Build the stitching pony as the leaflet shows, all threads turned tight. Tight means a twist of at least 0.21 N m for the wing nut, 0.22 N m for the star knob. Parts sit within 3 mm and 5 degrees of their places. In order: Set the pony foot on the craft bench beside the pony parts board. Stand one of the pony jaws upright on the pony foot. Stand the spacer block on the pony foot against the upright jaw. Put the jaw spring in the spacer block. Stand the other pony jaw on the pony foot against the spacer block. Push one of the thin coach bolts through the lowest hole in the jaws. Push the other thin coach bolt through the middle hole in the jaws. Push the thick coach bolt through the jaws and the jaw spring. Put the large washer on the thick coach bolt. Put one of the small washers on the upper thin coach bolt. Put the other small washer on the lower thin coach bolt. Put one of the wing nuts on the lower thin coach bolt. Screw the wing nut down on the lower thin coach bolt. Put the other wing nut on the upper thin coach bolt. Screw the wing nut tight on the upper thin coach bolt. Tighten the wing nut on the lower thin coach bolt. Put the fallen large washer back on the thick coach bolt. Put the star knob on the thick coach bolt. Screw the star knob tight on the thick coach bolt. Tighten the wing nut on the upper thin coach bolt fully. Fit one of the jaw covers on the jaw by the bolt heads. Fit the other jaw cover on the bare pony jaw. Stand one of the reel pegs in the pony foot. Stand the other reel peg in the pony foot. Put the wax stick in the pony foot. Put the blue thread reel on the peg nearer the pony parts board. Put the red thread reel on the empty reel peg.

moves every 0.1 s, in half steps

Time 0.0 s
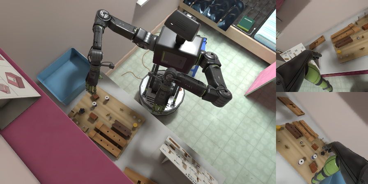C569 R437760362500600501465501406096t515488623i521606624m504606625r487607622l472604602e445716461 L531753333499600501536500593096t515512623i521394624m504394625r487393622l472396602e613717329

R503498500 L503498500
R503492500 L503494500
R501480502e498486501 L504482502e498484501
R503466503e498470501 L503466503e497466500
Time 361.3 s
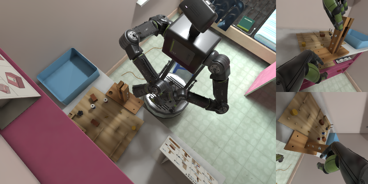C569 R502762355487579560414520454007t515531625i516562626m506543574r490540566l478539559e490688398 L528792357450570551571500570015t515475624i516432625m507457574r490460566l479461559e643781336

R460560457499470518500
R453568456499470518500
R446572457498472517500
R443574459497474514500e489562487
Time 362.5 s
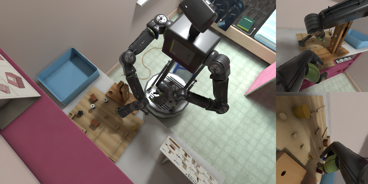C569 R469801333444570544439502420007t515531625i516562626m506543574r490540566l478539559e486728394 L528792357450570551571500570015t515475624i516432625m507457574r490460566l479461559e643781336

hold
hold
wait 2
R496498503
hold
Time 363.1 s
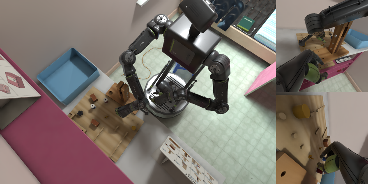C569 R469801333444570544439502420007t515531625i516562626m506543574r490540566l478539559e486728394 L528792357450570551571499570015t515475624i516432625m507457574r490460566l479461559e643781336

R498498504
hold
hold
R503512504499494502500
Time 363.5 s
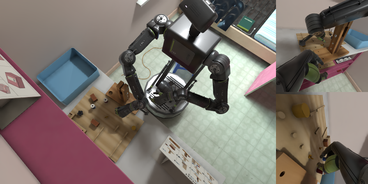C569 R469802333444570544440502420007t515531625i516562626m506543574r490540566l478539559e486728394 L528792357450570551571500570015t515475624i516432625m507457574r490460566l479461559e643781336

R504528505497492501500e496524507
R504532505498494499500e498532508
R503526504500496500500e501530507
R501520503
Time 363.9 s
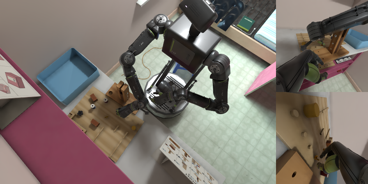C569 R469808334442571541443501418007t515531625i516562626m506543574r490540566l478539559e485733396 L528792357450570551571500570015t515475624i516432625m507457574r490460566l479461559e643781336

R501518503
R502508501
hold
hold
hold
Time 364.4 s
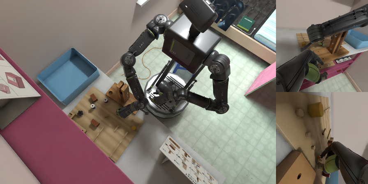C569 R469810334442570541443501418007t515531625i516562626m506543574r490540566l478539559e486735396 L528792357450570551571500570015t515475624i516432625m507457574r490460566l479461559e643781336

Re493522512
Re492548523
Re494556527
Re502556526
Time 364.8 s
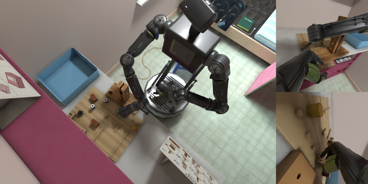C569 R470810333442571541444501417007t515531625i516562626m506543574r490540566l478539559e485743399 L528792357450570551571500570015t515475624i516432625m507457574r490460566l479461559e643781336

R498500504e506560526
Re510558524
Re515556522
Re521554520
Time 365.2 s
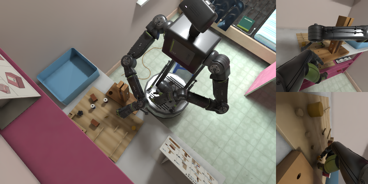C569 R469810334442571541444501417007t515531625i516562626m506543574r490540566l478539559e487755404 L528792357450570551571500570015t515475624i516432625m507457574r490460566l479461559e643781336

Re524552518
Re530552516
R501498503e533550514
R498498504e538546514
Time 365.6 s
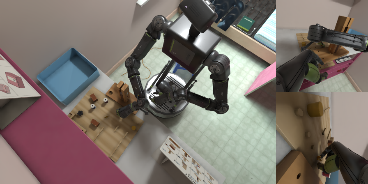C569 R469810334442571541444501417007t515531625i516562626m506543574r490540566l478539559e493767408 L528792357450570551571500570015t515475624i516432625m507457574r490460566l479461559e643781336

R498498504e542544511
Re546542507
Re550540505
R501498503e551534503
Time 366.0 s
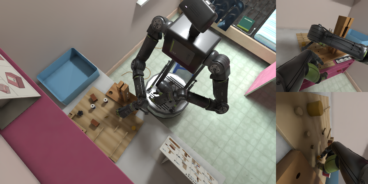C569 R469810334442571540444501417007t515531625i516562626m506543574r490540566l478539559e503776410 L528792357450570551571499570015t515475624i516432625m507457574r490460566l479461559e643781336

Re534520500
hold
hold
Rt500503500i500496500 Lt500502500i499497500
R498498504500502500500t500506500i501493500 Lt500514500i499485500
